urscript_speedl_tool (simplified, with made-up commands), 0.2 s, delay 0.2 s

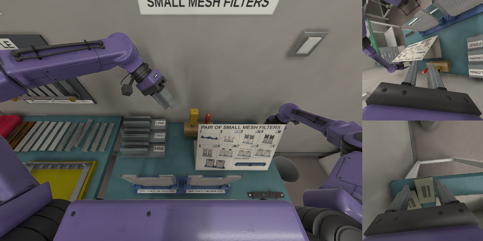R 554 685 389, 0 100 0, 9 0 -100, 66. L -45 332 306, 58 77 -27, -67 64 37, 28. Base. Head 0 55. Camera 1451, 0 82 57, 100 0 0

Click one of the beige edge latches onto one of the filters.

right: speedl(in_tool([0.000, -0.001, 0.050, 0.00, 0.00, 0.00]), a=5)
right: rq_move(76)
left: speedl(in_tool([0.000, 0.000, 0.000, 0.00, 0.00, 0.00]), a=5)
left: rq_move(179)
set_base([0.000, 0.000, 0.00])
set_head([0.00, 0.00])
